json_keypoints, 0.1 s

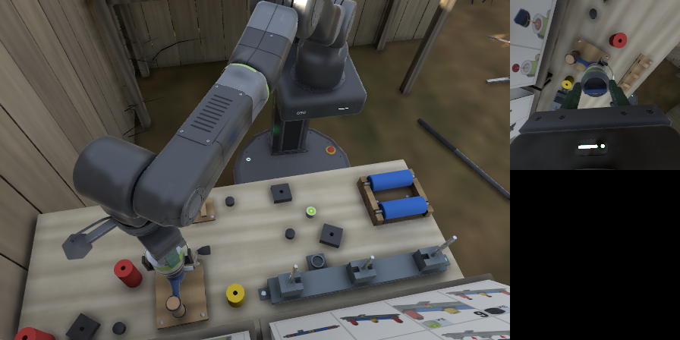R 631 -438 189, 0 1 -100, -81 -59 0, 52. Camera 868 -321 750, -55 9 -83, 14 99 1
{"arm": {"points": [631.7, -438.7, 309.2, 660.6, -416.7, 189.3, 602.3, -459.5, 189.2]}}

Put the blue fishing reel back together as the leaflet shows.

{"arm": {"points": [631.3, -437.5, 309.0, 652.0, -423.1, 189.1, 611.5, -452.9, 189.0]}}
